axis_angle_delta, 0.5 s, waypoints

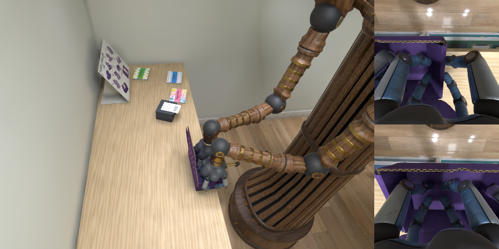R 584 -33 21, 1 0 -100, 70 72 1, 34, tips 0 -26 179, 27 0 179, 0 27 179, -27 0 179. L 585 103 44, 2 2 -100, -71 70 0, 44, tips 0 34 176, 30 0 175, 0 -29 174, -32 2 175. Base. Camera 846 663 1107, -14 -67 -73, -99 16 5

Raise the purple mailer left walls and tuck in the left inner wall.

right position: -0.2 -0.1 -1.0; rotation: 0.13 -0.97 0.21 0.5; gripper: 3.9; thumb: 0.0 -0.5 0.2; index: 1.1 -0.1 0.5; middle: 0.0 0.0 0.0; ring: 0.0 0.0 0.0
left position: 0.0 0.3 -2.0; rotation: -0.99 0.10 -0.01 1.1; gripper: 5.1; thumb: 0.0 0.3 0.0; index: 0.5 0.1 0.1; middle: 0.0 -0.4 0.1; ring: -0.4 0.0 0.1
base: 0.0 0.0 0.0
